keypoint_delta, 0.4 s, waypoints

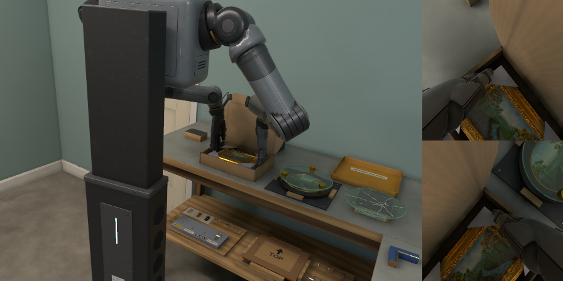R 188 520 1295, -66 59 47, 53 80 -26, 25, tips 58 103 74, 33 141 98, 6 149 106, -22 142 98. L 129 521 1332, 71 59 -39, 46 -81 -36, 27, tips 58 -103 74, 33 -143 96, 6 -150 104, -22 -145 97. Base. Camera 622, 3 36 93, 100 -7 0

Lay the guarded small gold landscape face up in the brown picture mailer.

R495514502505505499488482507t500500500i503496504m500489510r497498502 L504512496496506503511483491t500500500i500501501m500514512r500501501 B500500500
